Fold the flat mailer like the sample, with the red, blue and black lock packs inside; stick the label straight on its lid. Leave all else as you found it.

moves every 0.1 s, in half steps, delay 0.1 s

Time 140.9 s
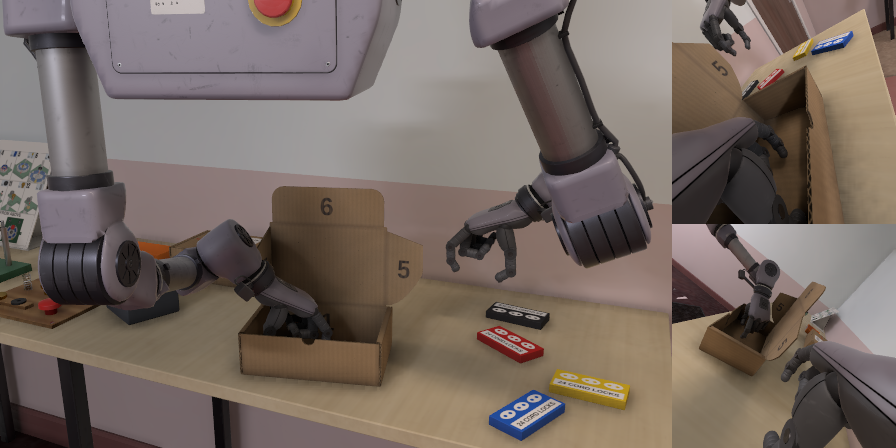C516 R560598518484599505408483536039t515509616i524584618m505543575r489540566l473538560e576552433 L482629505500600500404500471041t515492618i524415620m505456574r489460566l473462559e429562430

hold
L500500500
L500500500
L501500502
hold
hold
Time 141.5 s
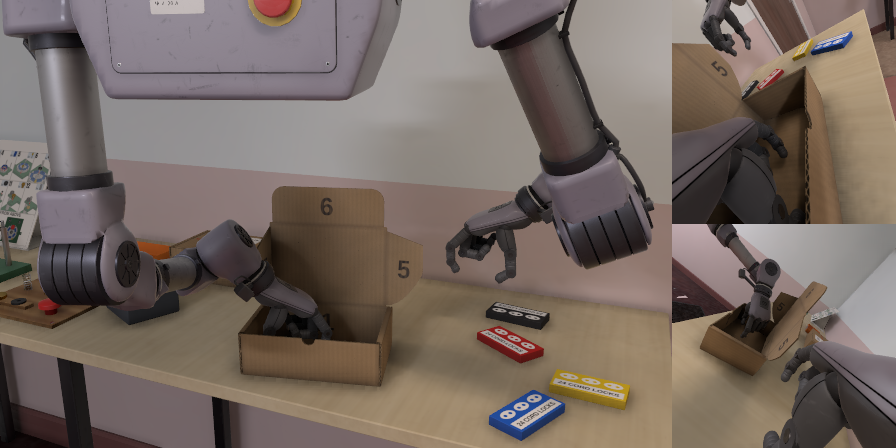C516 R560598517485599505408484536039t515509616i524584618m505543575r489540566l473538560e576552433 L482629505500600500404500471041t515492618i524415620m505456574r489460566l473462559e429562430

hold
L500502500
L500506500
L500512500
L500514500
L501514502
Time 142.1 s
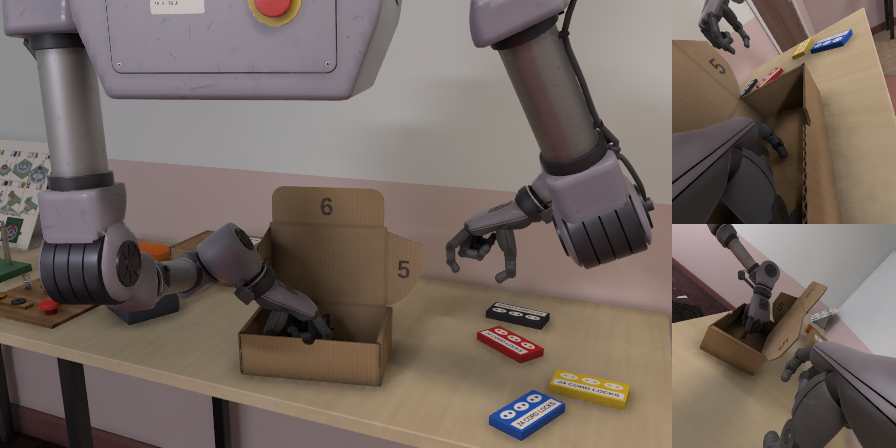C516 R560598517485599505408484536039t515509616i524584618m505543575r489540566l473538560e576552433 L482631505500600500404500471041t515492618i524416619m505456574r489460566l473462559e429562431

L500516500
L499520498
L499522498t499499500i500499500
hold
Lt498498501
